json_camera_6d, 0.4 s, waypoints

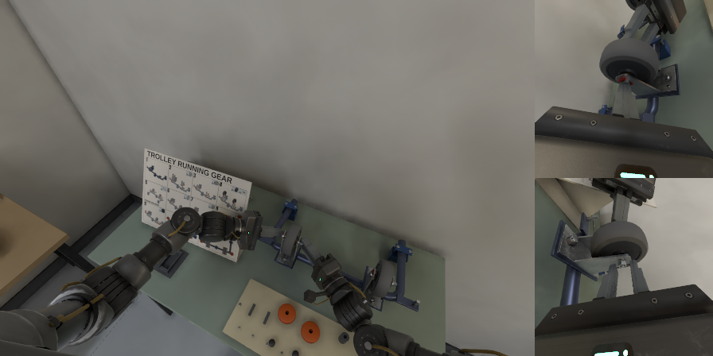R 116 202 743, -48 -64 60, 1 -69 -73, 23. L 34 172 773, 92 16 37, -26 94 24, 0. Base. Camera 816, 0 -69 -73
{"right": {"position": [0.116, 0.202, 0.743], "rotation": [-0.878, 0.343, -0.334, 0.009, -0.686, -0.727], "gripper": 0.023}, "left": {"position": [0.034, 0.172, 0.773], "rotation": [0.305, 0.318, -0.898, -0.256, 0.935, 0.244], "gripper": 0.000}, "base": [0.000, 0.000, 0.000]}

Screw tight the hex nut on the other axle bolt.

{"right": {"position": [0.116, 0.203, 0.743], "rotation": [-0.878, 0.342, -0.335, 0.011, -0.686, -0.727], "gripper": 0.000}, "left": {"position": [0.036, 0.173, 0.772], "rotation": [0.298, 0.310, -0.903, -0.257, 0.937, 0.237], "gripper": 0.000}, "base": [0.000, 0.000, 0.000]}
